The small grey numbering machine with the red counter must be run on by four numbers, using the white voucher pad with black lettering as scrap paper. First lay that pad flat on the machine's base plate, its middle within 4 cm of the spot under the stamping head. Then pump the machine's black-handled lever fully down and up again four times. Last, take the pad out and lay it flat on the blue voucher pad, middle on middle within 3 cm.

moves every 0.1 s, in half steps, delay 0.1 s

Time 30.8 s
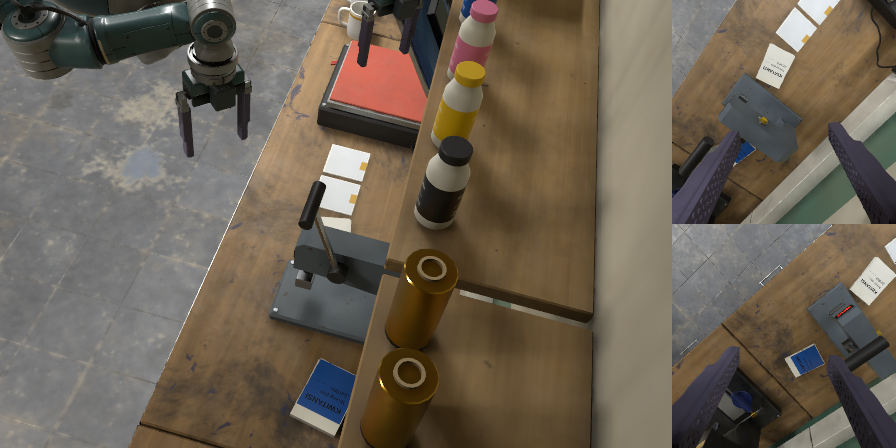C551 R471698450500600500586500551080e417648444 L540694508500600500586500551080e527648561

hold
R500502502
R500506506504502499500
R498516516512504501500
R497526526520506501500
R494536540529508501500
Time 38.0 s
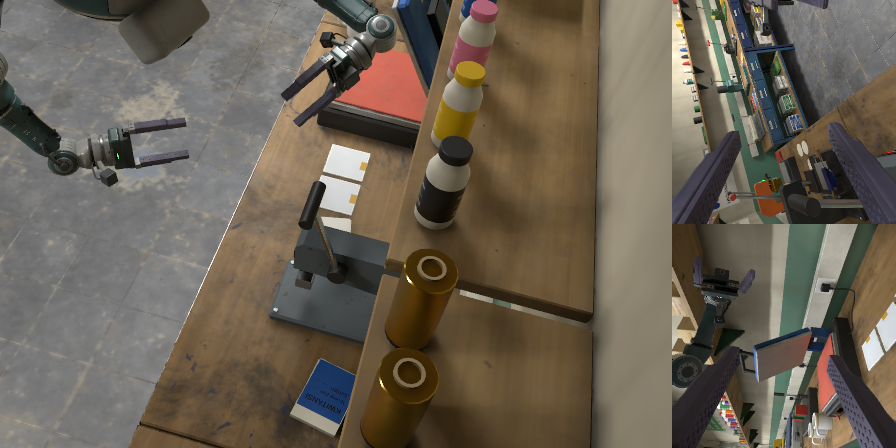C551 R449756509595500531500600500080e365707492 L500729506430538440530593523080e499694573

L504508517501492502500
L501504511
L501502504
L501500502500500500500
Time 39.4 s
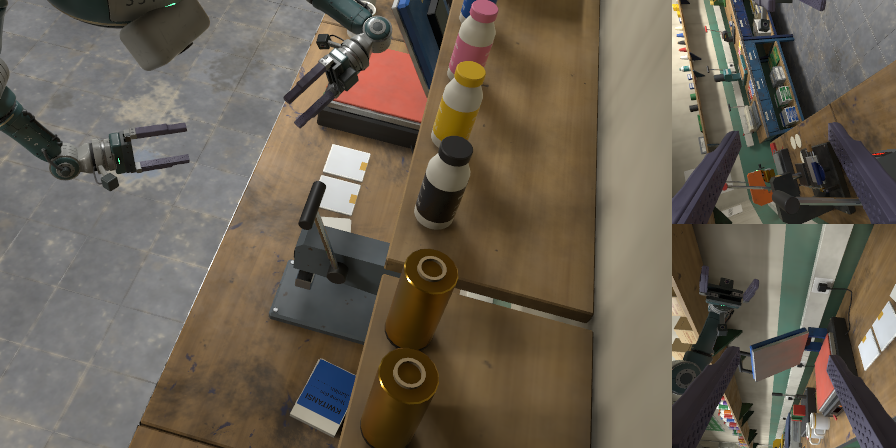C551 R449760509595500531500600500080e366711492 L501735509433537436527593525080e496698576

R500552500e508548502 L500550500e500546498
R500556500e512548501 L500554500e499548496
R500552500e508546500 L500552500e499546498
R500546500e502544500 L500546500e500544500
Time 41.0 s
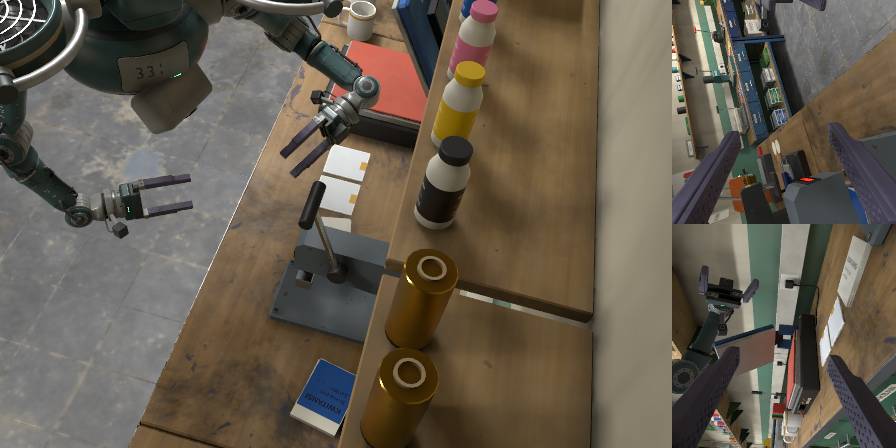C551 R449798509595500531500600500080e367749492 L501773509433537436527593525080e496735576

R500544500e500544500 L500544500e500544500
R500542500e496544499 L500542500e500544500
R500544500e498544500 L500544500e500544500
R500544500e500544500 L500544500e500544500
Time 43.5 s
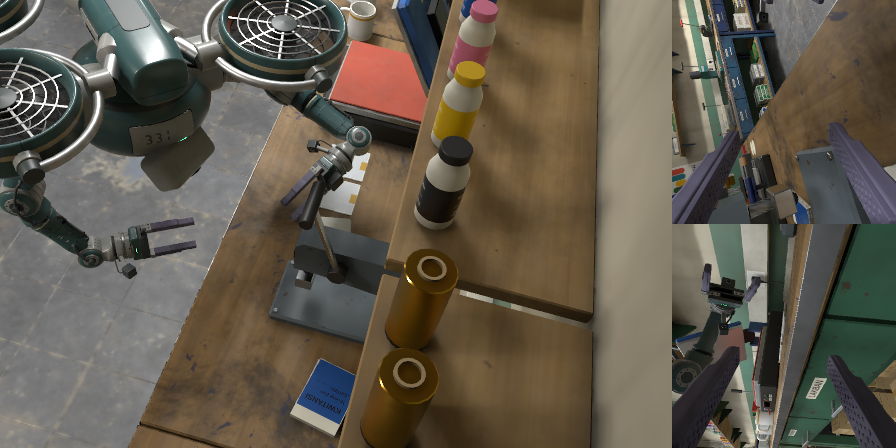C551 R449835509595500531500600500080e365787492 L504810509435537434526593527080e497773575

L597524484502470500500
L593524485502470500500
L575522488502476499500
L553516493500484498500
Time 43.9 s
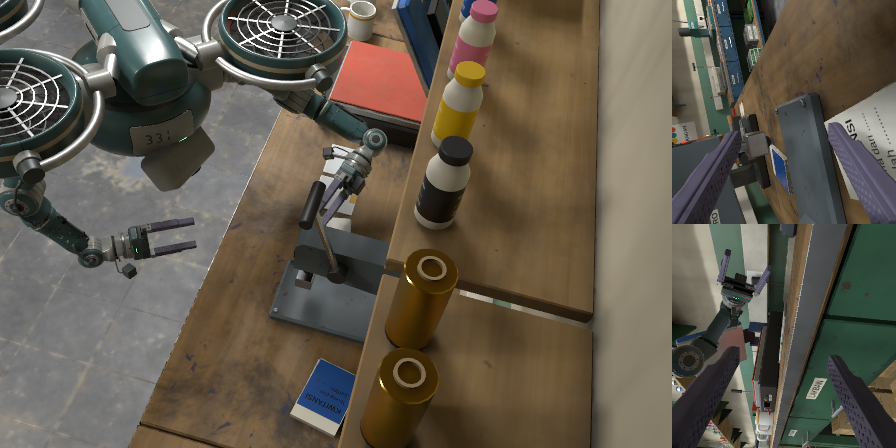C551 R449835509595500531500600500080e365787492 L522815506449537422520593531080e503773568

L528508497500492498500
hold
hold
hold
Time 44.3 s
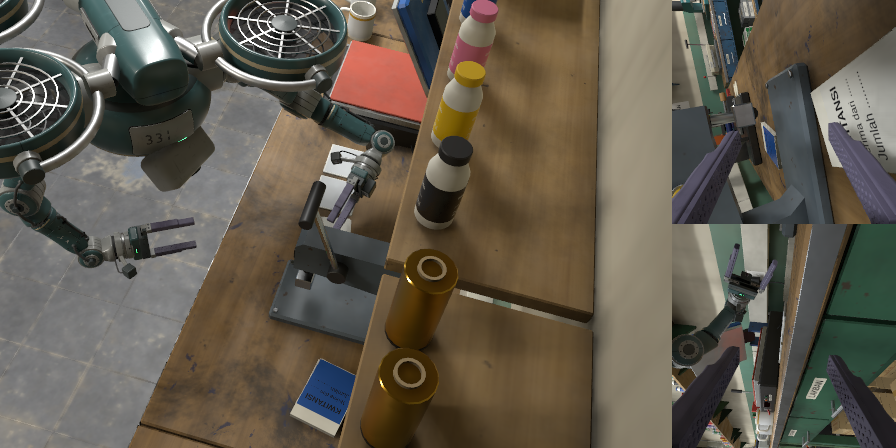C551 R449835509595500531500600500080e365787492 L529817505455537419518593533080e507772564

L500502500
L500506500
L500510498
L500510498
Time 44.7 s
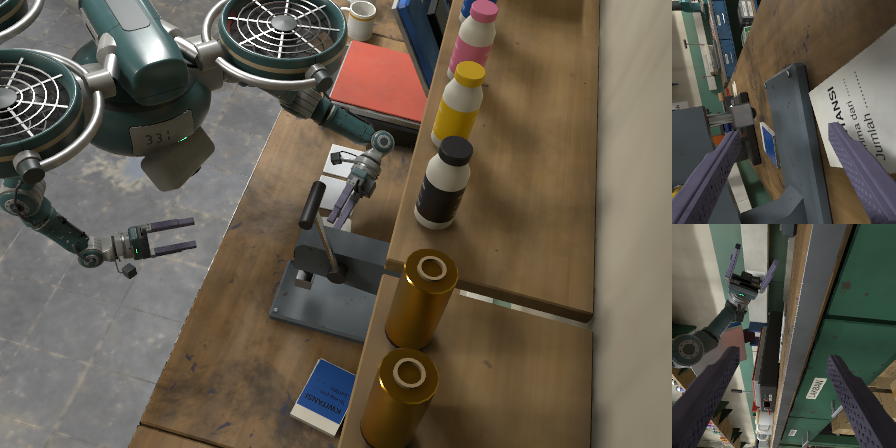C551 R449835509595500531500600500080e365787492 L529818505455538419518593533080e507772564

L500510500
L500510500
L500510500
L500510500
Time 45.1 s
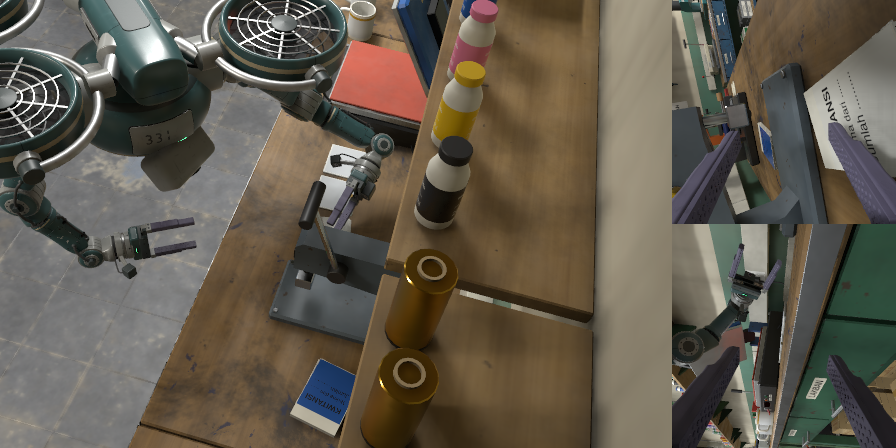C551 R449835509595500531500600500080e365787492 L530820505455538419518593533080e507773562

L500508500
L500508500
L500510500
L500510500
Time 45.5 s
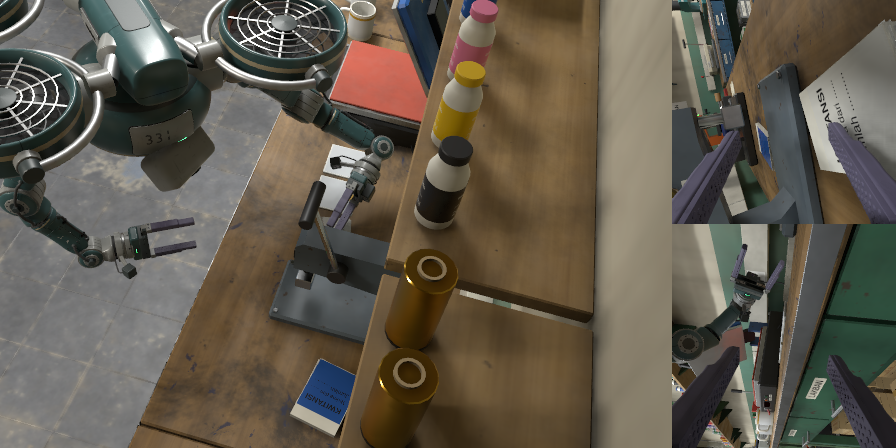C551 R449835509595500531500600500080e365787492 L530821505455538419518593533080e508773561

L500510500
L500510500
L500500500
hold
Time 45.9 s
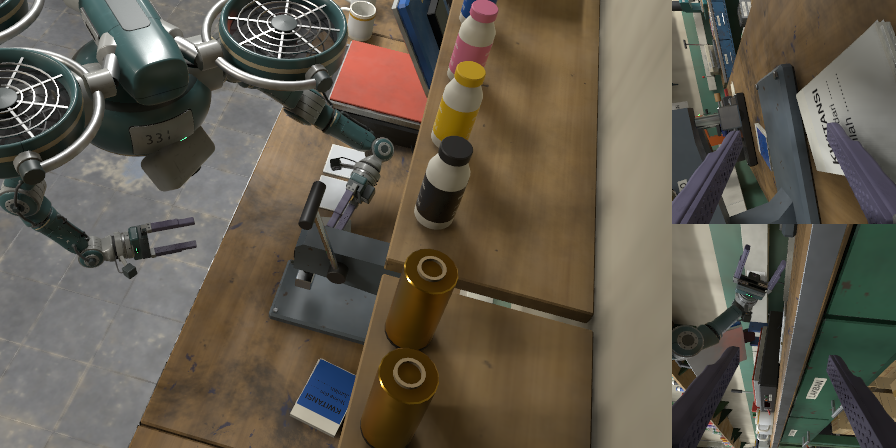C551 R449835509595500531500600500080e365787492 L530822505455537419518593533078e509772559

hold
L500500500
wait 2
L494502500
L483502504500504500500
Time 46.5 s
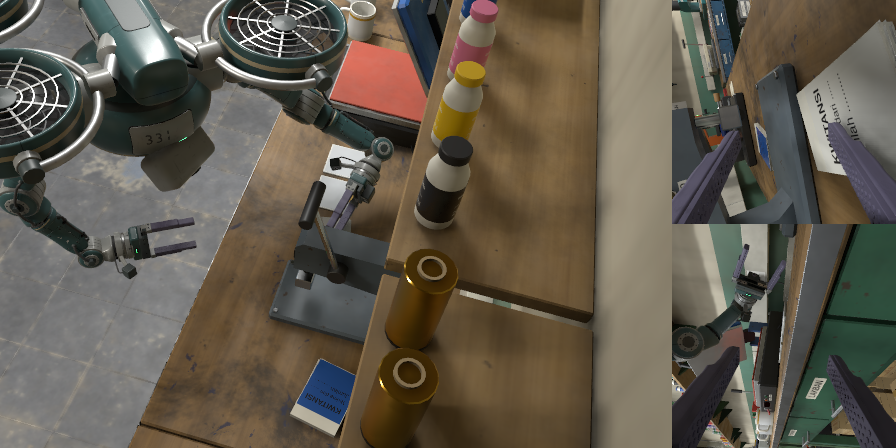C551 R449835509595500531500600500080e365787492 L530822505455538419518593533080e508773560

L469504507500510502500
L457504507500514500500
L446504509500516500500
L440504509502518500500
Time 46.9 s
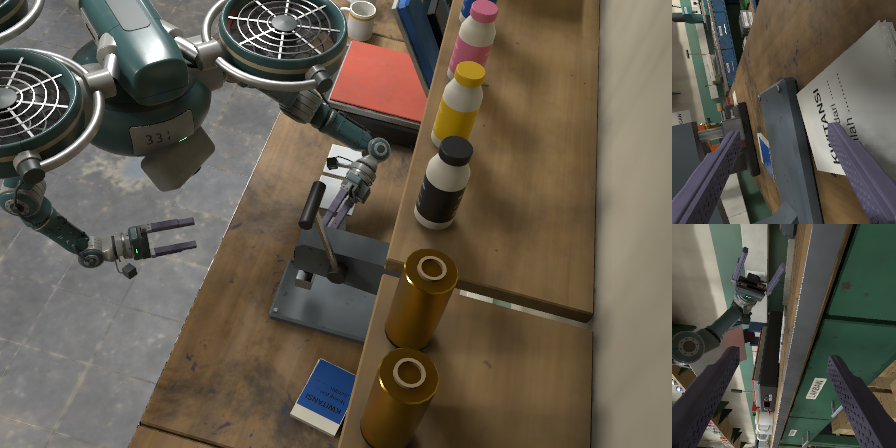C551 R449835509595500531500600500080e365787492 L525822505450537422520593531079e506774562

L440504509502518500500
L438504509500518500500
L437504511500518502500
L437504511501518502500
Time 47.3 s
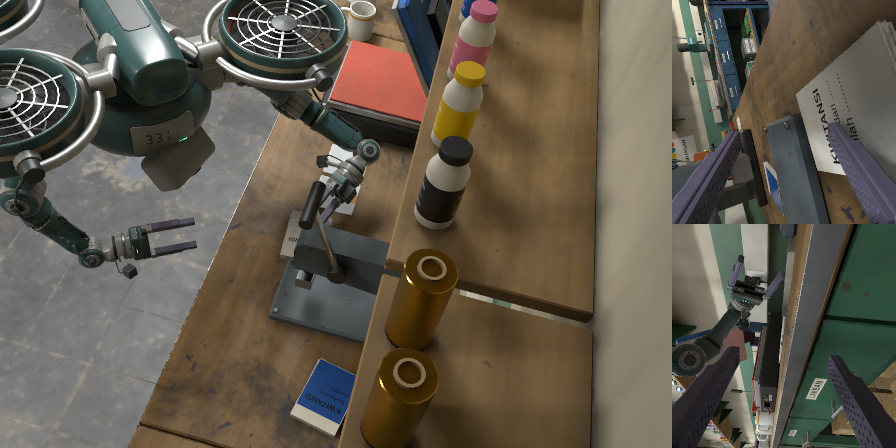C551 R450835509595500531500600500080e365787492 L513822507442538428524593529079e501776567

L439504511502518500500
L439504511500518500500
L439504511500520502500
L437504511501520502500
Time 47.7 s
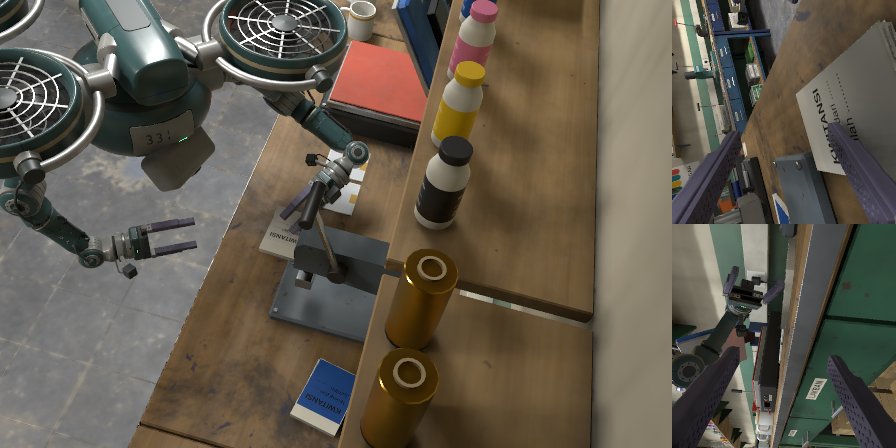C551 R450835509595500531500600500080e365787492 L502822509434538435527593526079e496776571

L437504511502518500500
L439504511502518500500
L439504513501518502500
L439504511500518502500
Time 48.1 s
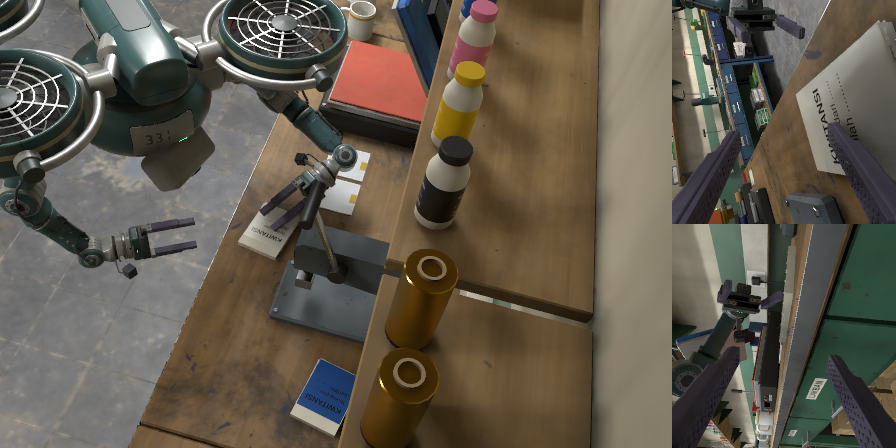C551 R450835509595500531500600500080e365787492 L490822511426538444530593523079e493777573

L439504511500518500500
L439504511502520500500
L446504511502518500500
L456504509501514502500
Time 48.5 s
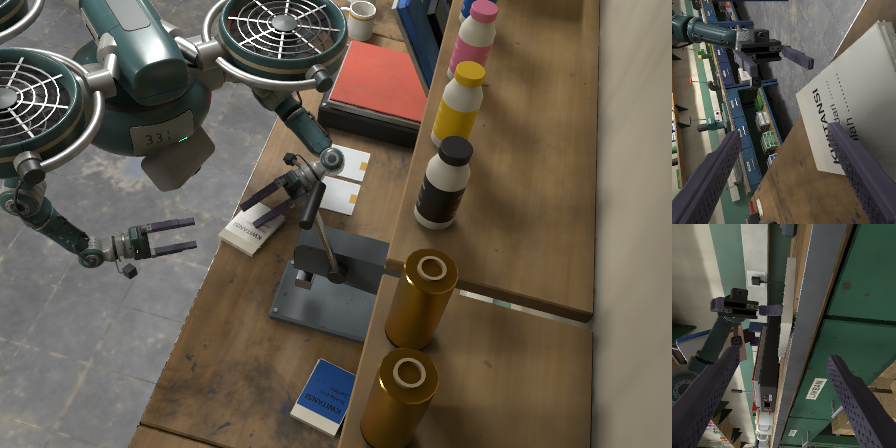C551 R450835509595500531500600500080e365787492 L479822513420538454533593519079e489777575

L469504507500508502500
L482504506
L491504504502502500500
L496504501
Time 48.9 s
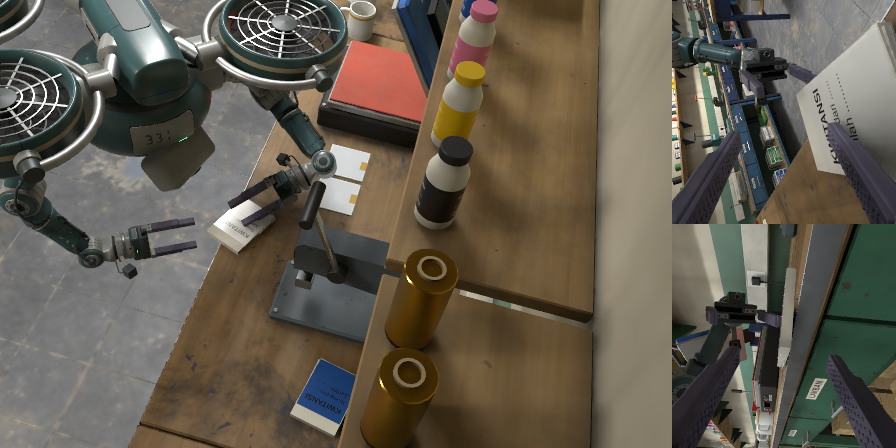C551 R450835509595500531500600500080e365787492 L473822514417537459534593516079e488777576

hold
R498500500500500500460
R498500500500500500460 L498498500500500500500
R500500500500500500460 L498490501
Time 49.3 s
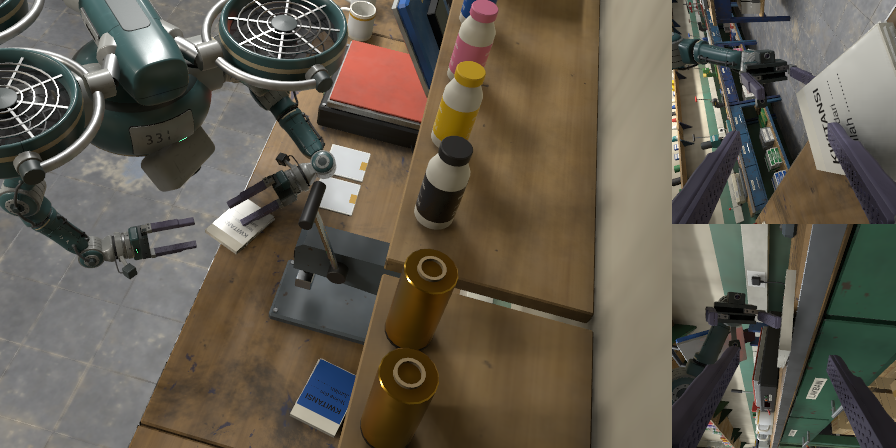C551 R449835509595500531500600500080e365787492 L473822514416537460534593516079e488777575

R505500503500500500460 L498480500
R515500506500500500468 L502470500
R527502509 L502452500
R534502513 L500432500
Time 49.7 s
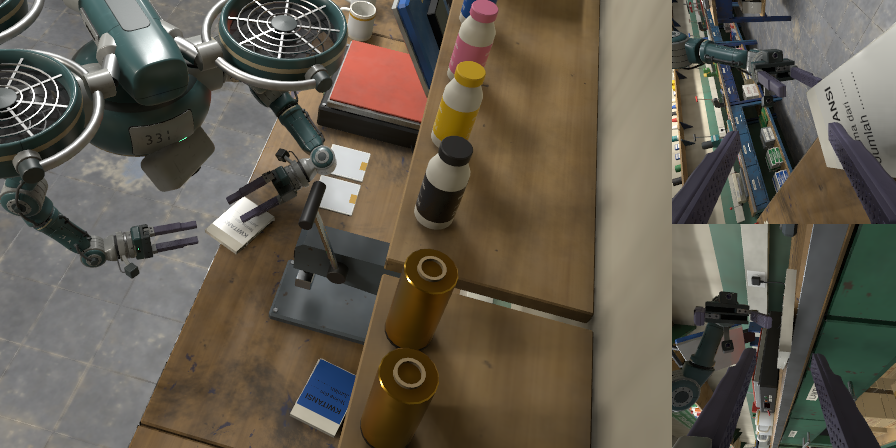C551 R451835510595500531500600500045e366787492 L472817514417538460534593517080e488776577

R540502514 L500418500
R540502514 L500414500
R534502513 L500428500
R522500510 L498450500
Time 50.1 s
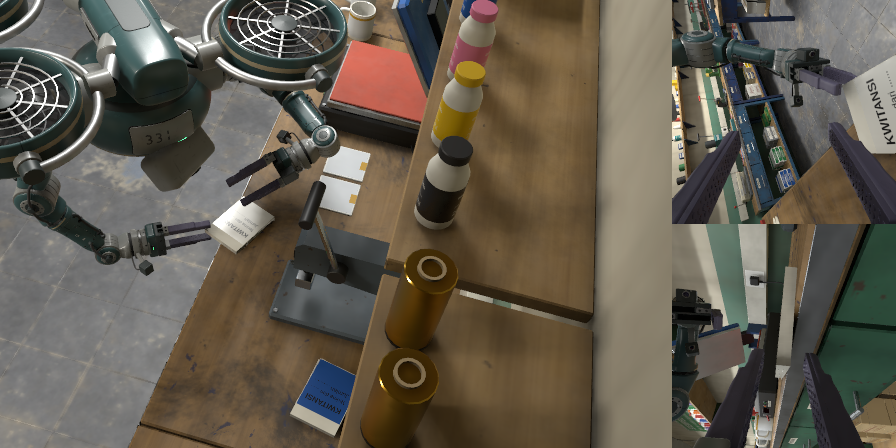C551 R459835513595500531501600500036e372788494 L473801514417538460534592517080e489772582

R511500505 L498474500
L500490500
hold
hold
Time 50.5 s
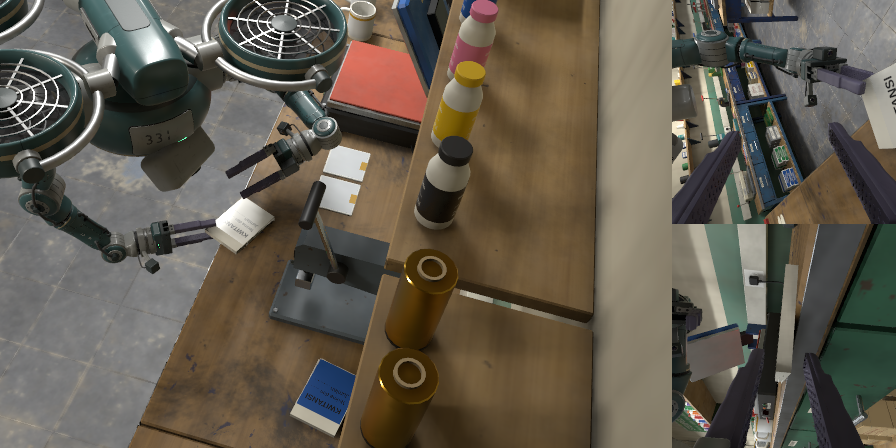C551 R461835514595500531500600500036e374789494 L472796514416538460534593517080e490770583

R499500498500500500464
hold
R500500500
hold
hold
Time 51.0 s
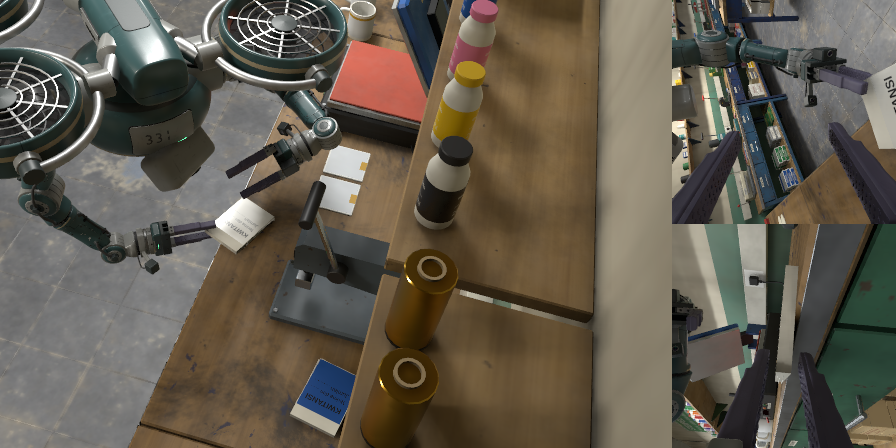C551 R461835513595500531500600500022e374789494 L472796514416537460534593516080e490770583

hold
R500500500
R500488500501502502500
R500472498
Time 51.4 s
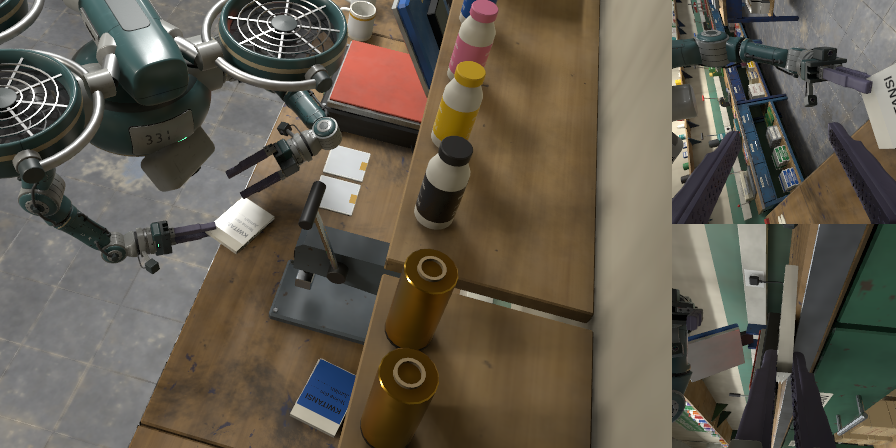C551 R461835514595500531500600500012e374789494 L472796514416537460534593516080e490770583

R504450493500506502500
R509438482500510502500
R524446457500516506500
R539464429500520508500
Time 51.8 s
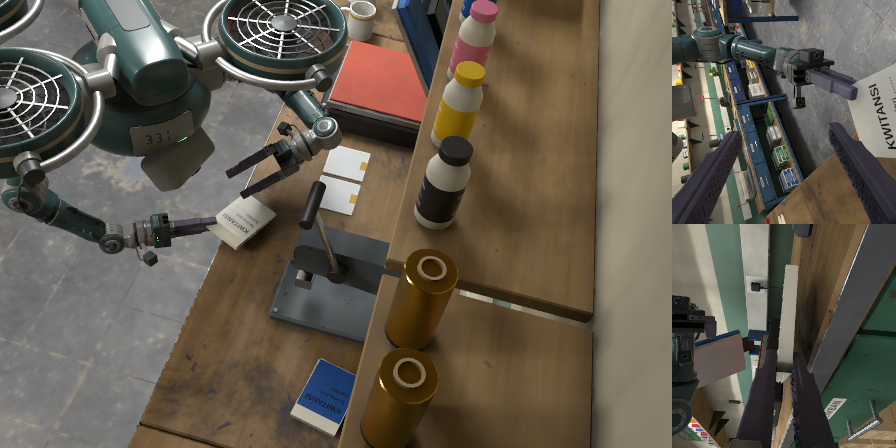C551 R462827512596503527497600499011e365786494 L472796514416537460534593516080e490771583

R552478410498524508500
R556486405498524510500
R554488404499526512500
R551488406499526512500
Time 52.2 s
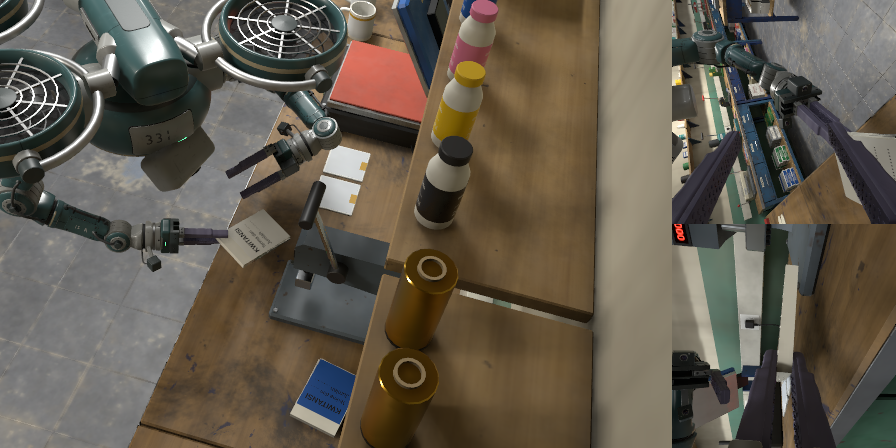C551 R471822495599510511490599500011e365786491 L472796514416537460534593516080e490770583

R555490415499524510500
R558492426498520508500
R566496451499512504500
R575500474
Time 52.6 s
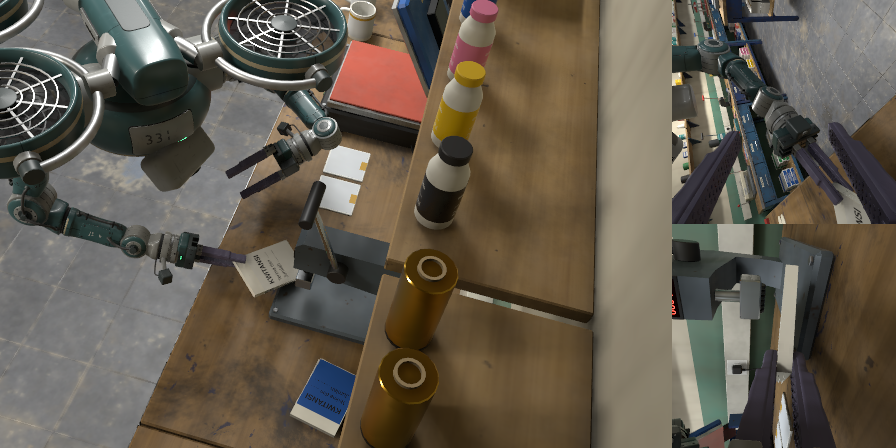C551 R483820478598518495482598501011e373788487 L472796514416537460534593516080e490770583

R573504490
R561506495
R538508497
R521508499
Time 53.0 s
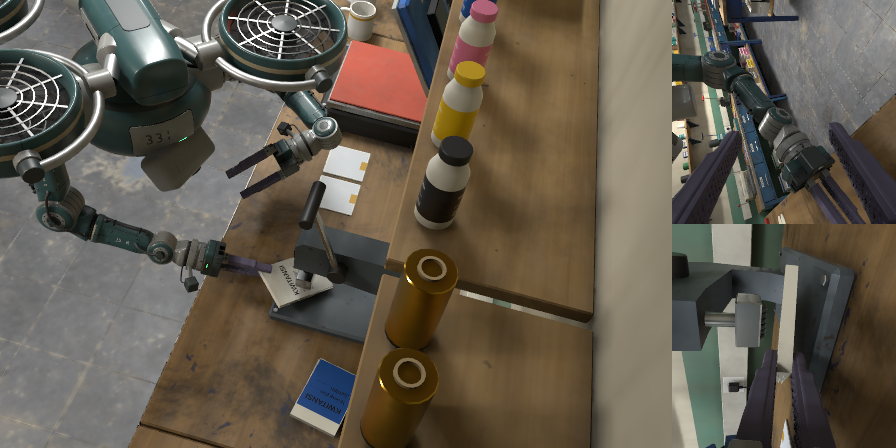C551 R497821474598519493481598502011e387789485 L472796514416537460534593516080e490771583

hold
hold
hold
R500500500500500500525
hold
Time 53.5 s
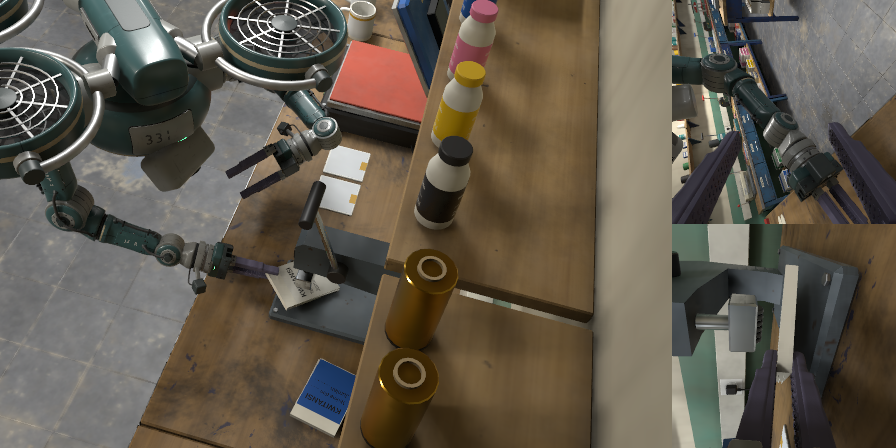C551 R500822474598519493481598501011e390789485 L472796514416537460534593516080e490770583

hold
hold
hold
hold
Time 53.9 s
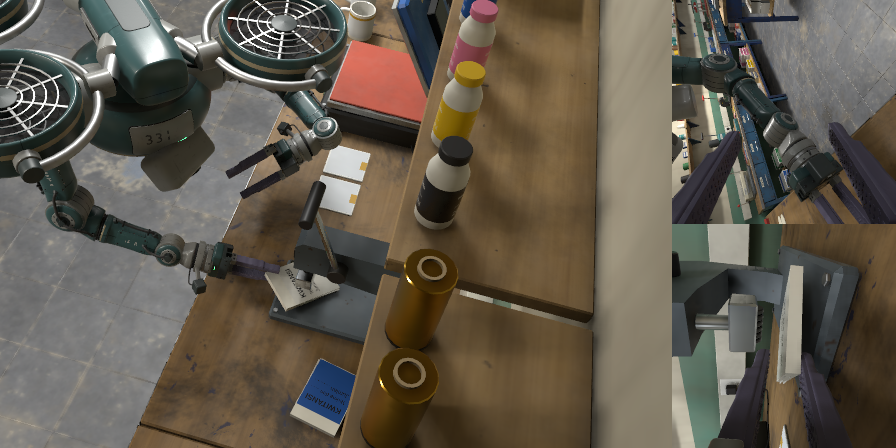C551 R500822474598519493481598501030e391789485 L472796514416537460534593516080e490770583

hold
hold
R500502500
R500508500
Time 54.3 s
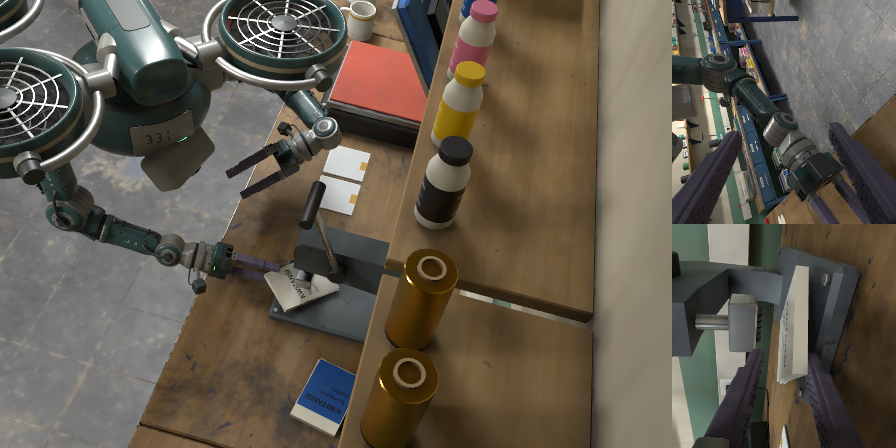C551 R500822474598519493481598501037e391789486 L472796514416537460534593516080e490770583

R498516501
R498526501
R498528500
R498522500
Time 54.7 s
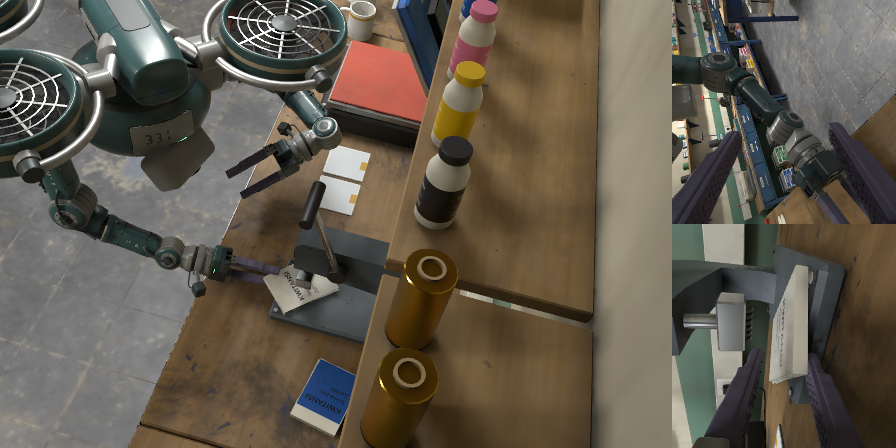C551 R499826474598519493481598502037e392789487 L472796514416537460534593516080e490770583

R494514500
R481508501
R462500503
R443492504
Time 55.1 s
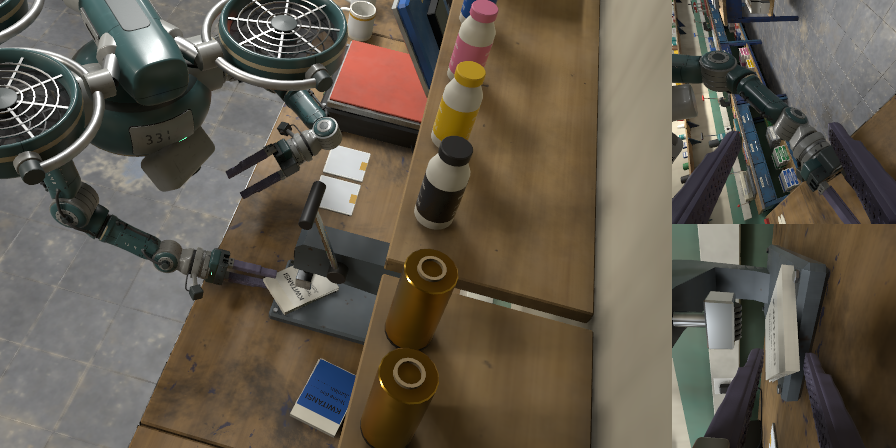C551 R497829474598519493481598501036e392789488 L472796514416537460534593516080e490770583

R439484505
R450480504
R468482504
R485490502
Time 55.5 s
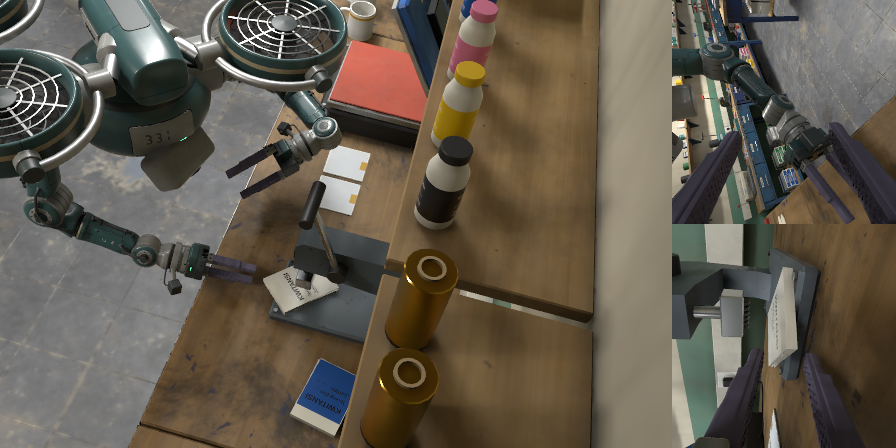C551 R486825475598519493481598501036e379789488 L472796514416537460534593516080e490770583

hold
hold
hold
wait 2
R498482491501500502516
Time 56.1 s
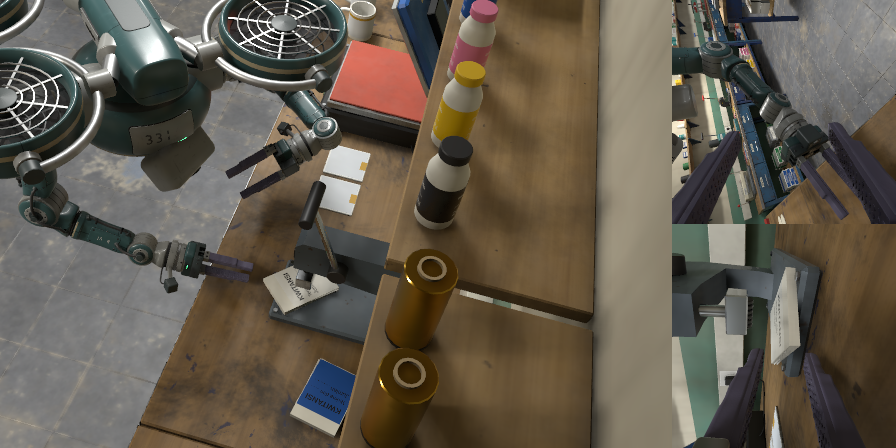C551 R485825475598519493481598501036e377789488 L472796514416537460534593516080e490770583

R494458482502500507500
R489430470503502513500e465482435
R485412463504502516500e467472421
R485402463506500518500e475464411
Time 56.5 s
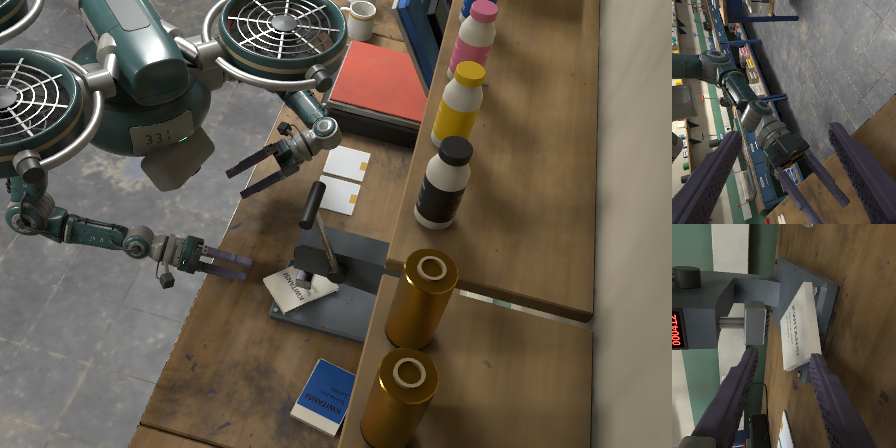C551 R483814471596525492475597503051e372787480 L472796514416537460534593516080e490771583

R484400459506500518500e489456408
R483400461506500518500e498450411
R483400461506500518500e507446417
R483400461506500518500
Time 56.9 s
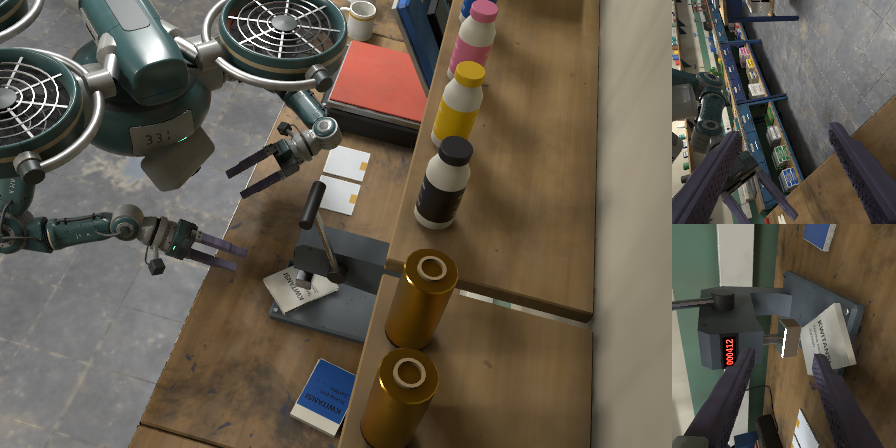C551 R480794463592538493462592507052e369778462 L472796514416537460534593516080e490770583

R485400461506500516500
R491400463506500516500
R500404467506500518500
R524408477506500518500
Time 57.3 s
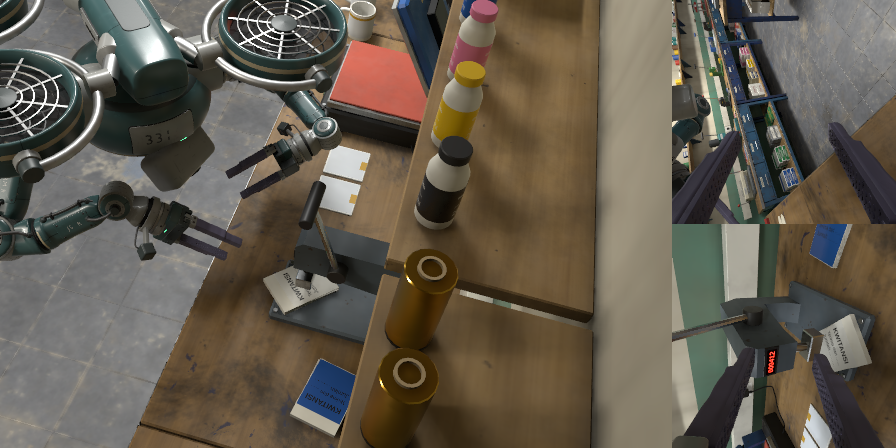C551 R477774455587549495452587511052e373765447 L472796514416537460533593516080e490770583

R547410485506500516500
R562412491505500514500
R564412494505500514500
R566412494504500516500
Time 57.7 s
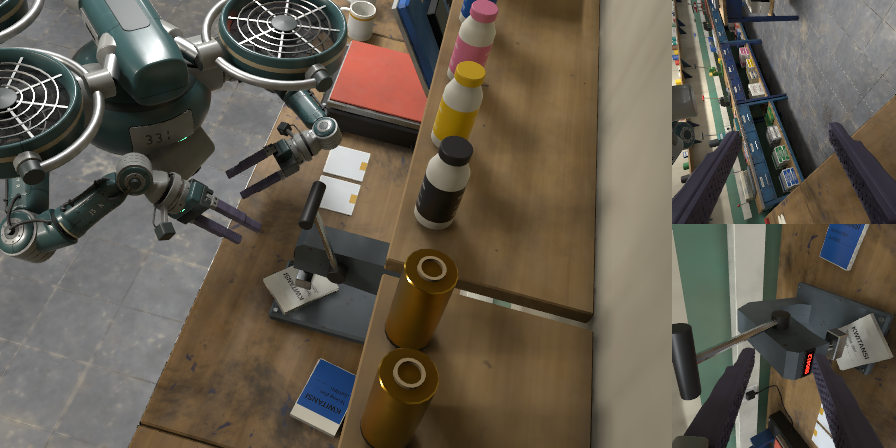C551 R487755452581559497442580514052e391751438 L472796514416537460534593516080e490771583

R566412494504500516500
R566418494505500514500
R564430494503502511500
R559470495502502507500
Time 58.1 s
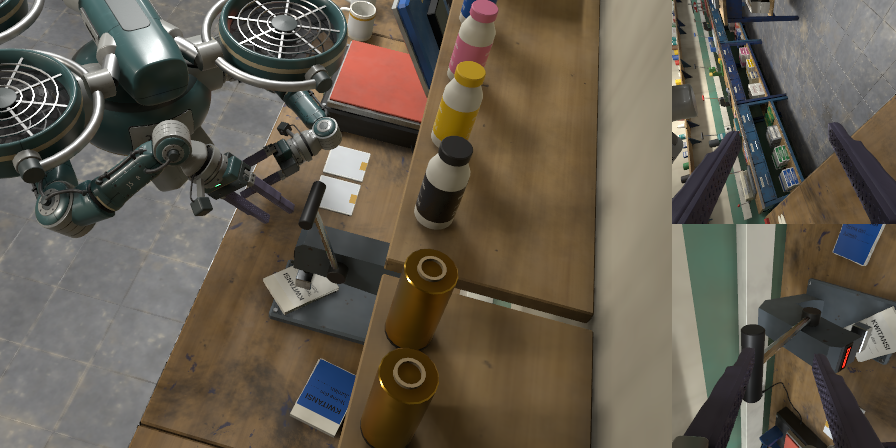C551 R500738451573568500433572517052e410732440 L472796514416537460534593516080e490770583

R555510496
R553538495
R550544496
R540540496
